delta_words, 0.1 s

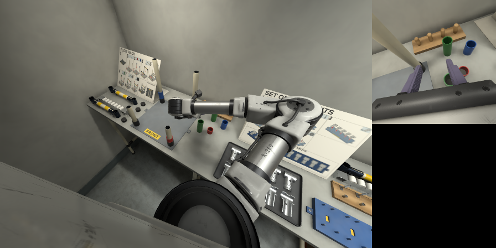R 71 476 495, 48 64 60, 78 0 -63, 54. Base. Camera 621, 0 77 64, 100 0 0

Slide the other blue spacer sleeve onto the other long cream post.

R right 52 down 10 near 9 cw 5 B500500500
